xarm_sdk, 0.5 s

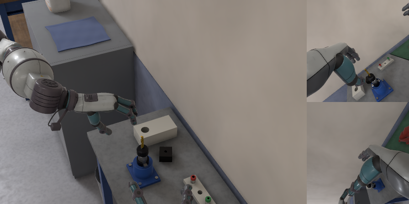R 691 -182 362, 23 96 17, 92 -16 -36, 119, tips 21 -14 152, 30 130 154, 6 130 155. L 676 154 281, 46 -3 -89, -88 12 -46, 70, tips 22 -13 153, 34 -103 155, 9 -103 154. Base. Camera 491 -685 1123, 25 71 -66, 94 -34 0
right.set_servo_cartesian([691.2, -182.2, 361.5, -63.9, -66.7, -37.7])
right.set_gripper_position(850)
right.move_thumb(21.3, -13.6, 151.9)
right.move_index(29.9, 129.6, 153.6)
right.move_middle(5.7, 130.3, 154.5)
left.set_servo_cartesian([676.0, 154.4, 281.2, -152.6, 1.9, -97.0])
left.set_gripper_position(498)
left.move_thumb(21.8, -12.8, 153.0)
left.move_index(34.1, -103.0, 154.6)
left.move_middle(9.2, -102.8, 154.3)
base.move(0.0, 0.0, 0.0)

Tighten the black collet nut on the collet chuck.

finish()
